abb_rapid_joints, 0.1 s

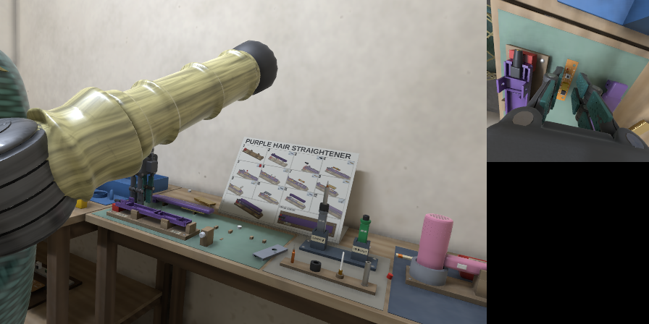R joints 115 6 64 99 -67 -66 -13, 649 185 41, 0 -1 -100, 100 7 0, 26. Torso joints 491. Base. Camera -101 -634 368, 85 50 -16, 52 -85 10
MoveAbsJ [114.6,6.3,64.0,98.5,-67.0,-66.0,-12.5], vmax, fine, tool0;
g_MoveTo 25.6;
Set_torso [490.7];
Set_base [0.0,0.0,0.0];

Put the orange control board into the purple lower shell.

MoveAbsJ [114.3,6.1,63.4,98.7,-67.3,-65.1,-11.6], vmax, fine, tool0;
